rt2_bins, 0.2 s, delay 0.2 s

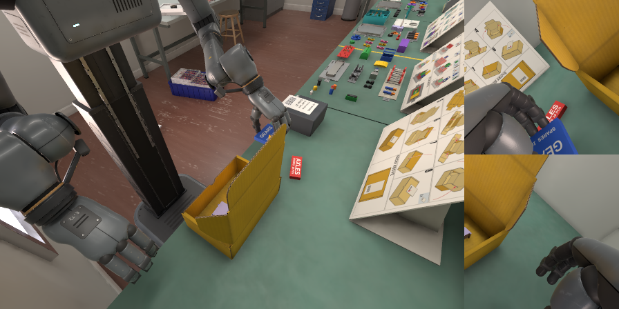R 409 -277 953, 0 0 -100, 99 17 0, 63, tips 17 7 124, 27 86 125, 6 86 125, -16 86 121. L 433 174 901, 5 4 -100, -100 4 -5, 47, tips 17 -10 124, 26 -74 125, 6 -74 124, -15 -74 121. Base. Camera 664 -266 1347, -45 51 -73, 80 60 -6

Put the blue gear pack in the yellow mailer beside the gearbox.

0 128 128 128 128 128 128 89 128 128 128 128 128 128 128 128 128 128 128 128 122 91 134 125 128 131 169 128 128 128 128 128 128 128 128 128 128 128 128 128 128 128
